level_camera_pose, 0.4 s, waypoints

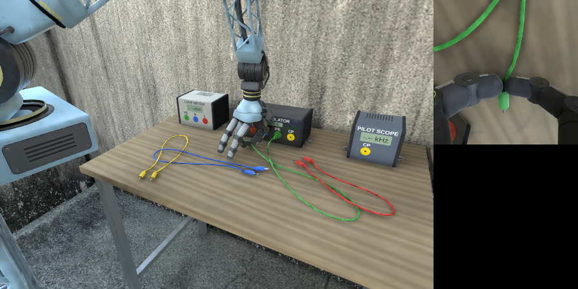R 97 468 882, -3 100 -2, -83 -4 -55, 1, tips 0 -16 157, 30 111 167, 0 9 160, -30 108 169. Camera 489, -2 46 89, 100 5 0
R524617471497600498417496445001t500500500i500500500m500500500r500500500

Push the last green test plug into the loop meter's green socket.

R524610471497600498417496445000t500502500i500495504m500497499r500498502
